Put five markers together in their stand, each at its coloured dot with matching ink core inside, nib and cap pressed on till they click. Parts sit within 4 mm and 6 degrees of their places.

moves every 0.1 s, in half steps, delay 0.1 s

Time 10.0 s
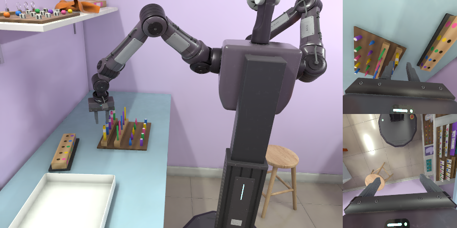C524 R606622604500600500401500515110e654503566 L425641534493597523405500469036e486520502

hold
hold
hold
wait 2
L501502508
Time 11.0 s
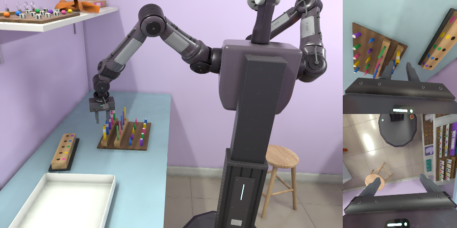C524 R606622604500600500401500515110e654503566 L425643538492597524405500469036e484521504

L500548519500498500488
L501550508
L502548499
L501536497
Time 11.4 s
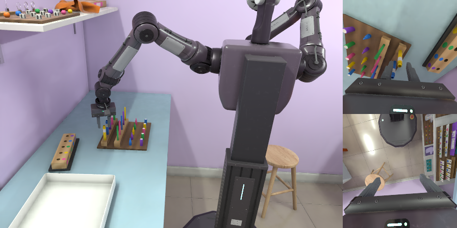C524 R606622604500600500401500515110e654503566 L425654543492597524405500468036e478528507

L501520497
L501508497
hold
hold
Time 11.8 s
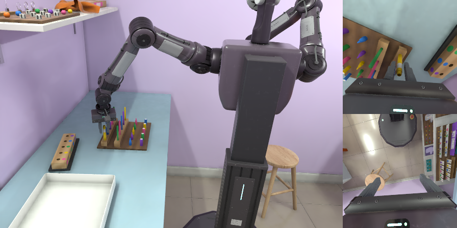C524 R606622604500600500401500515110e655503566 L424659543492597524405500468024e476532507

L503498497500500500486
hold
hold
hold
L502498499
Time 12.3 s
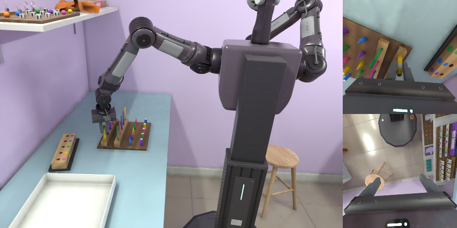C524 R606622604500600500401500515110e654503566 L425660543492597524405500468014e476532507

L502498499500500500495
L501496497
L501486497500492500500
L501474497500482500500
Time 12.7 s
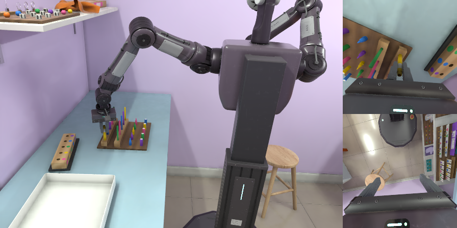C524 R606622604500600500401500515110e654503566 L425659543492597524406500467013e476532507

L501458497500480500500
L499444496500480500500
L485434493500474500500
L466432488500470500500
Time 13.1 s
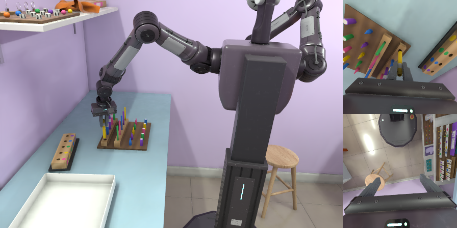C524 R606622604500600500401500515110e654503566 L424649543488597522412500452013e480527505

L440442478502468499500
L416454465502466499500
L411468454500464500500
L413478443500464500500
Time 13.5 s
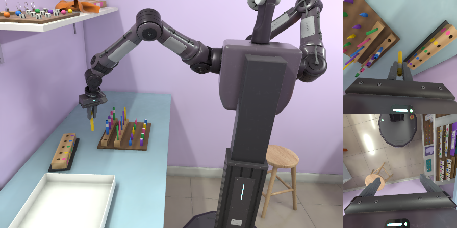C524 R606622604500600500401500515110e654503566 L409637537484597519427501431013e482525504

L422486432501464502500
L429490423499464503500
L438498416498464501500
L446510415500464500500
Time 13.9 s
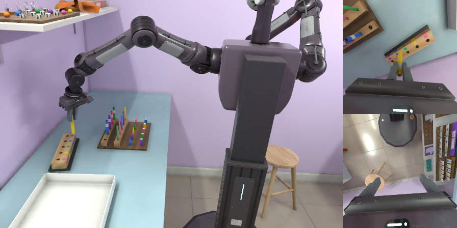C524 R606622604500600500401500515110e655503566 L391635522479597513449501414013e477531505

L460528425500464500500
L474540443501466502500
L490534470499472503500
L500522487498476501500
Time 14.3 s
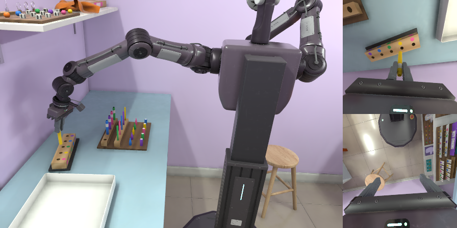C524 R606622604500600500401500515110e655503566 L383642507476597508474501404013e473542505

L502510495500478500500
L503504497500480500500e493504511
L502502499500480500500
L502500499500482500500
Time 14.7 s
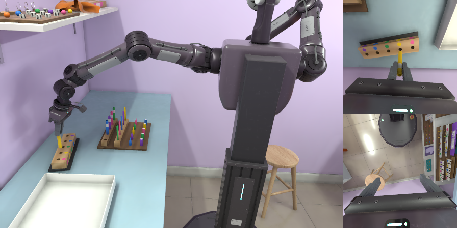C524 R606622604500600500401500515110e655503566 L383644507476597503490501400013e472544506

L501498497500488500500
hold
hold
hold
L501514497
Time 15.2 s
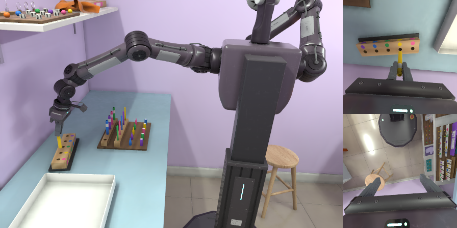C524 R606622604500600500401500515110e654503566 L383644507475597501498500400013e471544506

L499530498
L500528500
L500520500
L501518497
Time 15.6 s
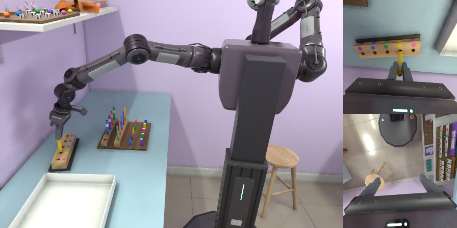C524 R606622604500600500401500515110e655503566 L383649507476597501498501400013e470548507

L504518499
L504510499
hold
hold
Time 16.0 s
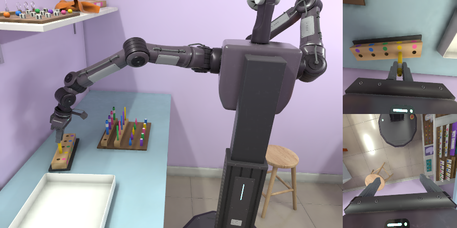C524 R606622604500600500401500515110e655503566 L383653507475597501498500400013e470551507

hold
L503510497
L503522497
L501524497
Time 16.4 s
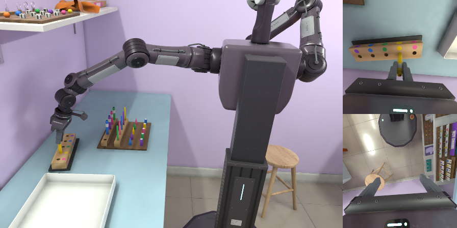C524 R606622604500600500401500515110e655503566 L383655507475597501498501400013e470551507

L501520497500500500510
L501512497500500500505
L504506499500500500511
hold
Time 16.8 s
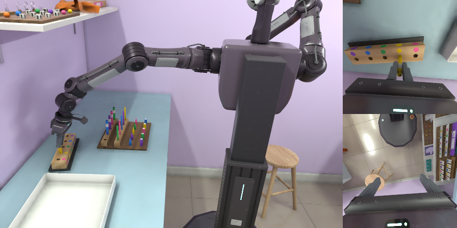C524 R606622604500600500401500515110e655503566 L383659507476597501498501400013e469555508

hold
L501498497
hold
hold
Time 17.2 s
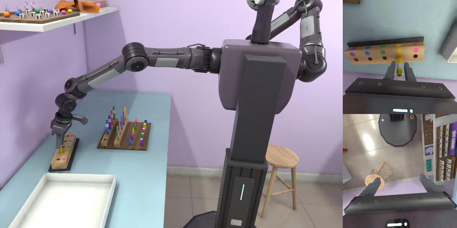C524 R606622604500600500401500515110e655503566 L383659506476597501498501400024e469555508

L502496499500502500512
L504486499500506500500
L503474497501512502500
L503458497501516502500
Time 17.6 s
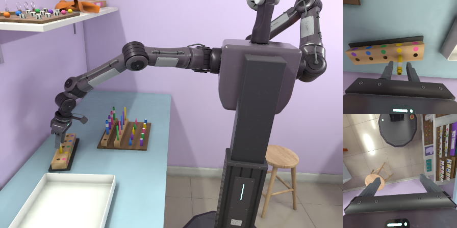C524 R606622604500600500401500515110e655503566 L383658507476597502494500400036e469555508

L504442499500516500500
L510434516500520500500
L514434535500526500500
L525446561502532499500
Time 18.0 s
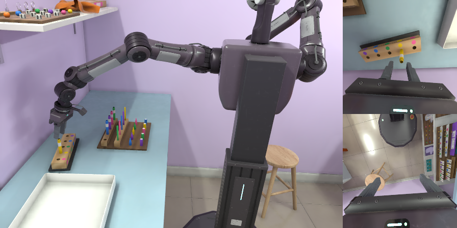C524 R606622603500600500401500515110e654503566 L384645509475597505479500402036e471545506

L536458581502534499500e513448513
L547468588500536500500
L554476589500536500500
L561482585500536500500
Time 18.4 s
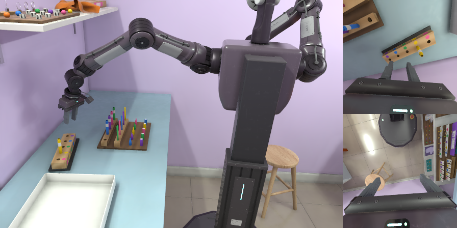C524 R606622604500600500401500515110e654503566 L392636528478597511454500411036e475533507

L567488579500536500500
L574494574502536499500
L580500568502536499500
L584510560500536500500
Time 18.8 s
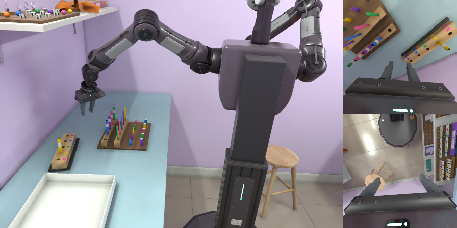C524 R606622604500600500401500515110e654503566 L407635546482597517431500428036e479525508

L582522555500534500500
L567536541502532499500
L548548524502530499500
L527540510500524500500
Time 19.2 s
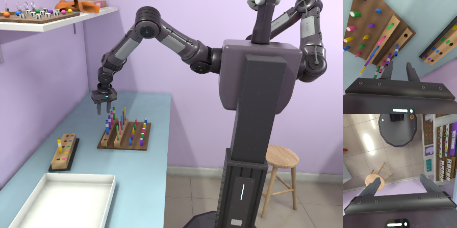C524 R606622604500600500401500515110e654503566 L423641557487597521415500448036e480523508

L509526501500518500500
L503512497500516500500
L504504499500516500500
L503500497500514500500
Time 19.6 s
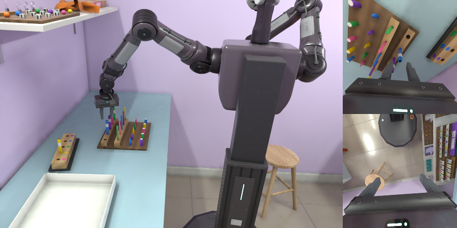C524 R606622604500600500401500515110e654503566 L425647558490597523408500461036e478525510

L501498497500514500500
hold
hold
hold
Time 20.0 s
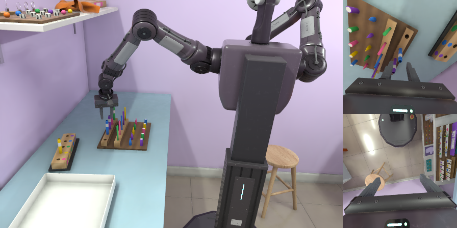C524 R606622604500600500401500515110e655503566 L425647558492597523405500468036e478525511

hold
L501510497
L501526497500500500488
L500542500
L499550498
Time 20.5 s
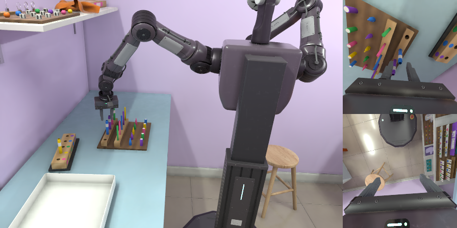C524 R606622604500600500401500515110e654503566 L425650558492597523405500468036e476527512

L501542497
L501526497
L503510497
hold
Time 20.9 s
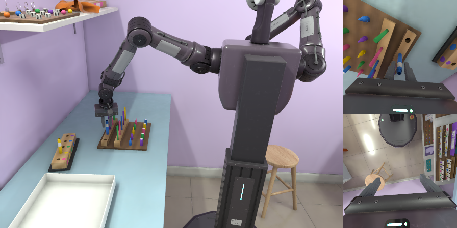C524 R606622604500600500401500515110e655503566 L425659558492597523405500468024e473533514

hold
L502498499500500500485
hold
hold
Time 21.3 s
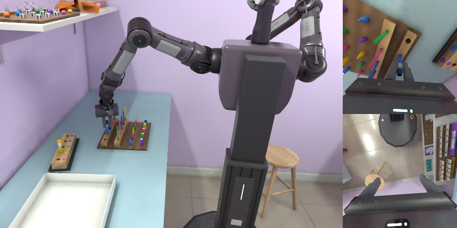C524 R606622604500600500401500515110e655503566 L425659558492597523405500468014e472533514

hold
L501496497502500499496
L501488497502492499504
L501474497501482502500
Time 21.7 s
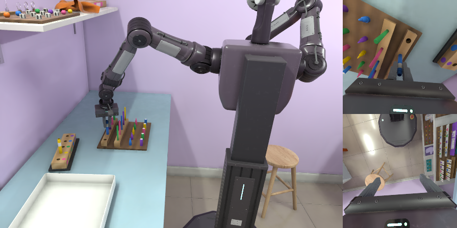C524 R606622604500600500401500515110e654503566 L425659558492597524405500467013e472533514

L501458497500478500500
L501444496500478500500
L490434491500476500500
L473432482500472500500
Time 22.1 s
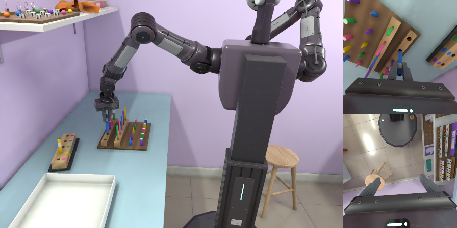C524 R606622604500600500401500515110e655503566 L424649558488597522412500452013e476528510

L447444469500468500500
L427458459500464500500
L417472454502464499500
L414482451500464500500
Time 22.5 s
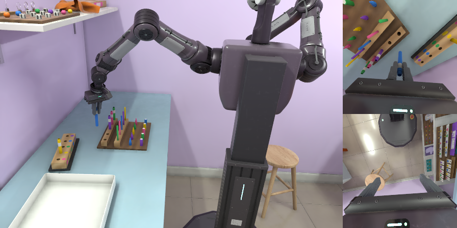C524 R606622604500600500401500515110e654503566 L411638550483597518428500431013e479525508

L413488449500464500500
L414494451500464500500
L416504451500464500500
L419516456501466502500
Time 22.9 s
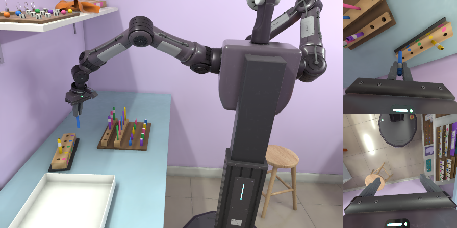C524 R606622604500600500401500515110e655503566 L391636540480597513450501414013e474532511

L437530462499466503500
L457540474499466503500
L481534487499472503500
L496520495500478500500
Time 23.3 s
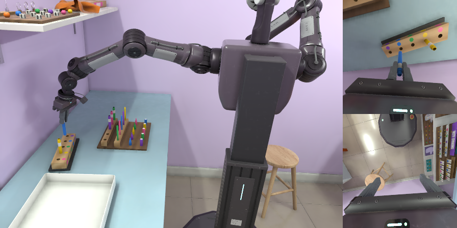C524 R606622604500600500401500515110e655503566 L379644533477597507473501404013e468544518

L502508495500478500500
L503504497500478500500
L504502499500480500500
L501500497500480500500
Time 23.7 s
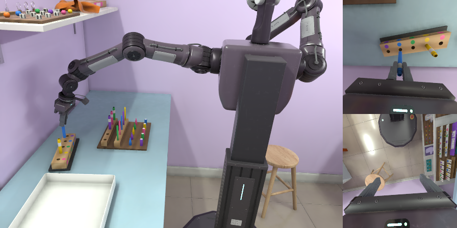C524 R606622604500600500401500515110e655503566 L378646533476597503490501400013e466547519

L501498497500488500500
hold
hold
L504506499
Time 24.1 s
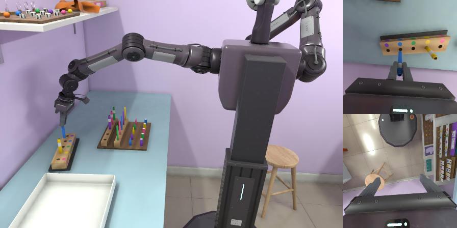C524 R606622604500600500401500515110e655503566 L378646533476597501497500400013e466548520

L504516499
L502518499
L502516499
L503518497
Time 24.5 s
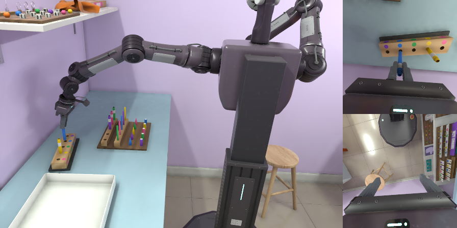C524 R606622604500600500401500515110e655503566 L378650533476597501497500400013e466550520

L503518497
hold
L500504500
hold
